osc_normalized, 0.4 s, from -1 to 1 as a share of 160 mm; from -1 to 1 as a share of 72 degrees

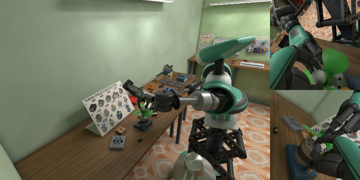R 429 117 900, 30 29 -91, 63 66 42, 0, tips 33 78 94, 29 109 121, 5 40 64, -10 37 58, -22 37 55. L 496 181 971, 1 0 -100, 71 70 0, 23, tips 14 -27 124, 24 -65 126, 7 -64 125, -10 -41 58, -21 -40 53. Base. Camera 112 1028 1578, 42 -79 -44, -89 -45 -4

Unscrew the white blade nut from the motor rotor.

[0.000, 0.000, 0.000, 0.000, 0.000, 0.000, 1.00, 0.000, 0.000, 0.000, 0.000, 0.000, 0.000, 0.000, 0.000, 0.000, 0.000, 0.000, 0.000, 0.000, 0.000, 0.000, -0.001, 0.004, 0.000, 0.003, 0.006, 0.644, 0.83, 0.004, -0.009, -0.001, -0.006, 0.007, -0.006, -0.006, 0.007, -0.006, -0.005, -0.007, -0.009, 0.000, 0.000, 0.000, 0.000, 0.000, 0.000]
